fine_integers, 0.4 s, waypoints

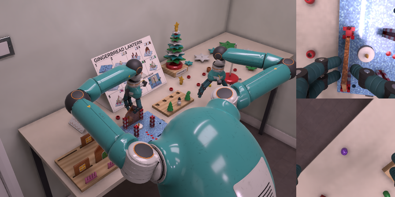R 292 -470 83, 1 0 -100, 67 74 0, 126, tips 0 -75 146, 12 74 147, -12 74 147. L 461 -55 108, 8 0 -100, -100 0 -8, 12, tips 0 15 145, 12 -14 147, -12 -14 146. Base. Camera -364 642 937, 59 -57 -58, -69 -72 0
29246,-47027,8327,11243,29283,51,12610,0,-7487,14563,1152,7421,14664,-1151,7352,14682,46136,-5453,10811,-21771,21854,-813,1242,0,1517,14516,1152,-1423,14653,-1151,-1446,14643,0,0,0

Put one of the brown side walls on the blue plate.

29246,-47028,8327,11244,29283,52,10785,0,-6287,14563,1152,6221,14664,-1151,6152,14682,46073,-5376,13585,-21867,21761,-811,1674,0,1805,14517,1152,-1701,14652,-1151,-1688,14646,2,-10,0
